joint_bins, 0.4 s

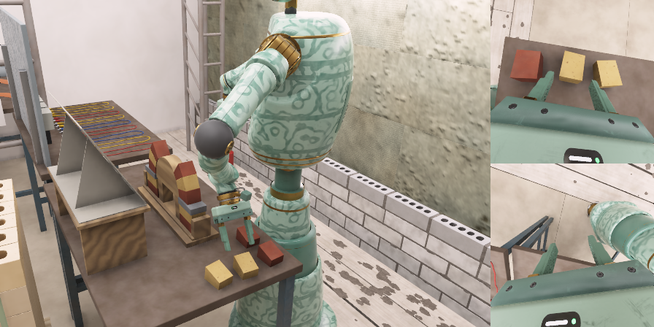R joints 45 72 -80 121 83 -81 2, 296 -332 181, -1 0 -100, -96 27 1, 59. L joints 42 60 -112 115 73 -97 -123, 100 374 75, -34 42 -84, 77 64 1, 68. Torso joints 473. Base. Camera -108 1388 800, 17 -90 -41, -98 -20 2

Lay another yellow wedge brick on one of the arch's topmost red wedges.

128 128 128 128 128 128 128 137 117 124 127 107 115 149 113 157 128 128 128 128
